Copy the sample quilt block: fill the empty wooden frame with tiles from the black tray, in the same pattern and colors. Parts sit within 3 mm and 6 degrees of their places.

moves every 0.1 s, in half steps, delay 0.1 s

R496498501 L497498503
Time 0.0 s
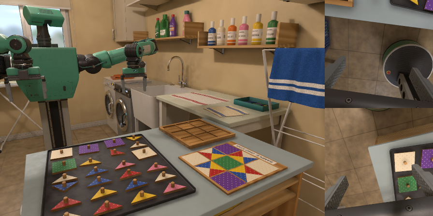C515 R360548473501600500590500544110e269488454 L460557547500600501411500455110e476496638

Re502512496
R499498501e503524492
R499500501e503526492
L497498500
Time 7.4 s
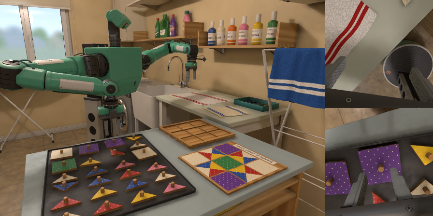C515 R440596490500600500591500542040e353522463 L552557656500600501451500413110e515496741

R501532499
R497518500
hold
hold
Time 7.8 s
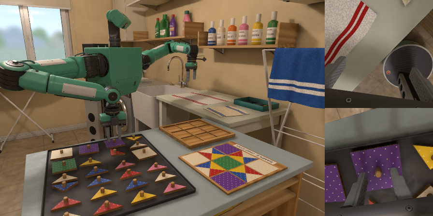C515 R442602490500600500591500542040e356523462 L552557656500600501451500413110e515496741

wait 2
R499502501
R499506501
R499508501
R499506501
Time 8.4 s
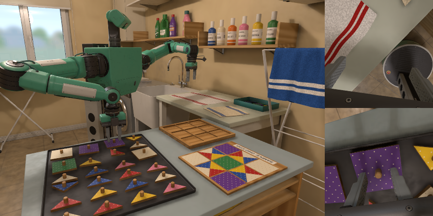C515 R442603490500600500591500542040e356523462 L552557656500600501451500413110e515496741

R499506501
R499506501
R500506500
R500506500
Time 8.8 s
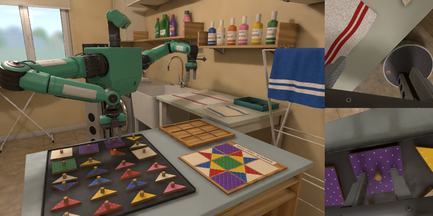C515 R441605490500600500591500542040e357523462 L552557656500600501451500413110e515496741

R499508501
R499498501
hold
hold
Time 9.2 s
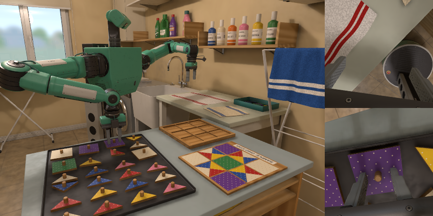C515 R442605490500600500591500542040e357523461 L552557656500600501451500413110e515496741

hold
hold
hold
R497496500500500500486
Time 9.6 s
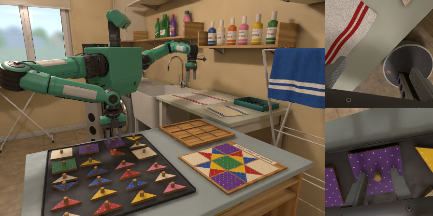C515 R442605490500600500591500542040e357523461 L552557656500600501451500413110e515496741

R496494501500500500460
hold
hold
hold
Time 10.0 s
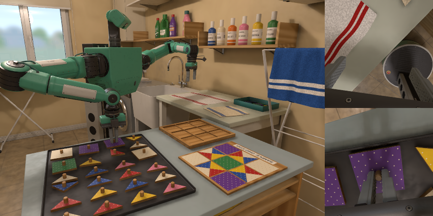C515 R441605490500600500591500542011e357523462 L552557656500600501451500413110e515496741

R499494501
R499472501
R501448501
R512442508
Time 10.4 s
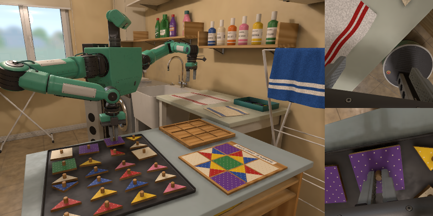C515 R441601490500600500591500542011e356523462 L552557656500600501451500413110e515496741

R529448517500498500500
R552460531
R573468543500498500500
R592478555500498500500e638474463
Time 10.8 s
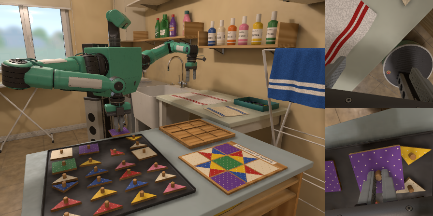C515 R449591495500600500590500543011e362521459 L551557656500600501451500413110e515496741

R604486563500496500500
R609492566
R609496566500496497500
R608498564500496497500e651488510
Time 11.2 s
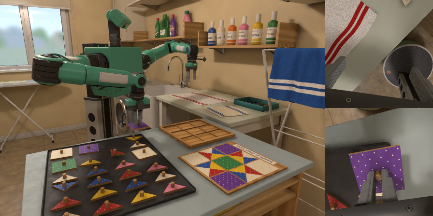C515 R471589507499600500589501545011e394517453 L552557656500600501451501413110e515495741

R608500564e647490521
R611504565500498500500e643496531
R608506564501496499500e632502540
R597510558
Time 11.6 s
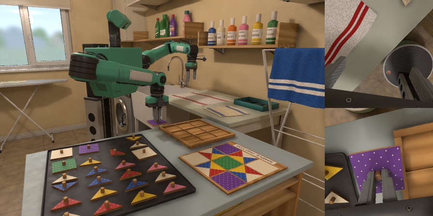C515 R494589521499600500588501547011e425515458 L552557656500600501451500413110e514496741

R581512549500498497500
R560516535
R540518524500498497500
R519516510
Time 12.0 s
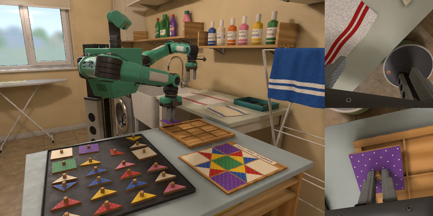C515 R510592531500600500588500548011e445517466 L552557656500600501451500413110e514497741

R504512502
R497506497500500500500
hold
hold
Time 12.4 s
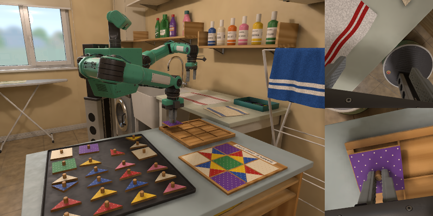C515 R512595532500600500587500549011e448519468 L552557656500600501451500413110e514497741

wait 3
R496498498
hold
R496498498
hold
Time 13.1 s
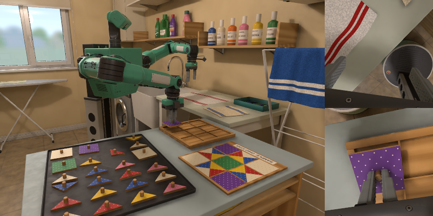C515 R512595532500600500587500549011e448519467 L552557656500600501451500413110e514497741

hold
R500516500
R503532503
R501530504
R499516501
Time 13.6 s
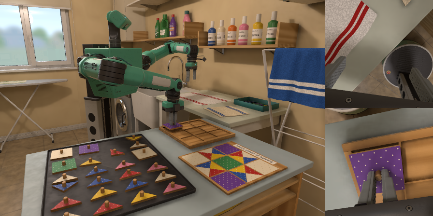C515 R513599532500600500587500549011e448521468 L552557656500600501451500413110e514497741

R494506500
R492502500
R493502501
R494506500
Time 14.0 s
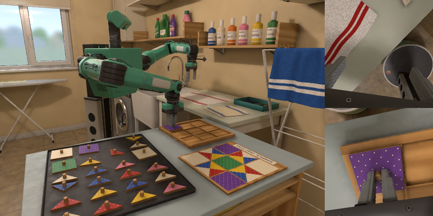C515 R512601532500600500587500549011e449522468 L552557656500600501451500413110e514497741

R497508500
R497512500
hold
hold
hold
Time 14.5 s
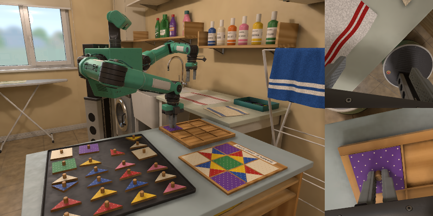C515 R512602532500600500587500549011e449523468 L552557656499600501451500413110e514497741

hold
R496498498500500500510
hold
hold
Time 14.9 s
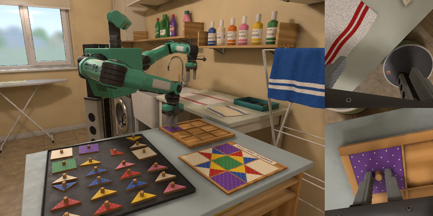C515 R512602532500600500587500549021e449523468 L552557656500600501451500413110e514497741

hold
R499496501
R499480501
R496462498500500500510
R488454487500502500500
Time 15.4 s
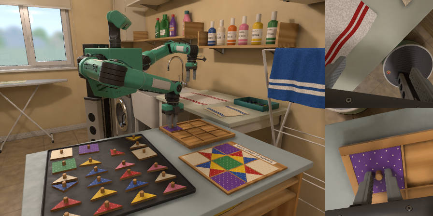C515 R512601533500600500587500549021e449522468 L552557656500600501451500413110e514497741

R476460473
R459468454500504500500
R444474437500504500500
R431482422500506500500e403486460
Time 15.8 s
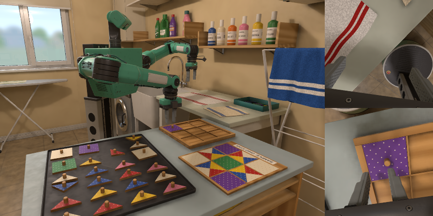C515 R508593527500600500588500547031e441518464 L552557656499600501451500413110e514497741

R423490413500506500500e392490462
R417494410500506500500e379498466
R416498409501506501500e378502474
R416504409501508501500
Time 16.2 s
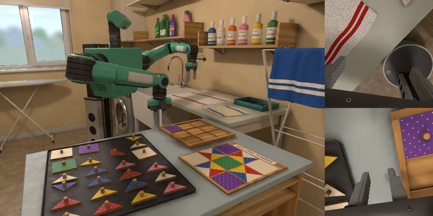C515 R493590510501600500590499544031e419516456 L552557656500600501451500413110e514497741

R420504410500508500500
R427512418499506501500
R438514430499504501500
R454520448499504501500
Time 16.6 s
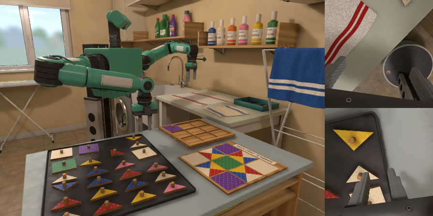C515 R477592491501600500592499539031e393519454 L552557656500600501451500413110e514497741

R468526464
R483524483
R493518495
R499510501
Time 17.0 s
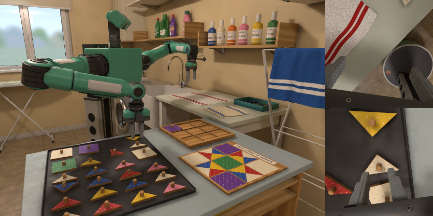C515 R470597483500600500593500538031e383521454 L552557656500600501451500413110e514496741

hold
R499498501
hold
hold
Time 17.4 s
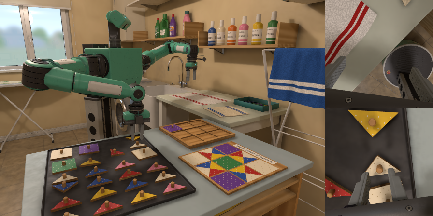C515 R470598483500600500593500537031e383521454 L552557656500600501451500413110e514496741

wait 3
R500500503
hold
R499498501
hold
R499506501
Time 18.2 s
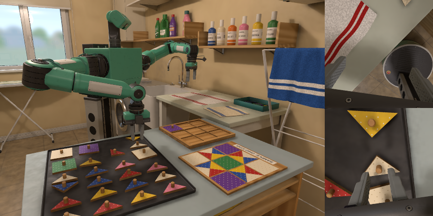C515 R470598483500600500593500537031e384521454 L552557656500600501451500413110e514496741

R499520501
R499528501
R500524500e509502498
R499516501500500500469e506500498
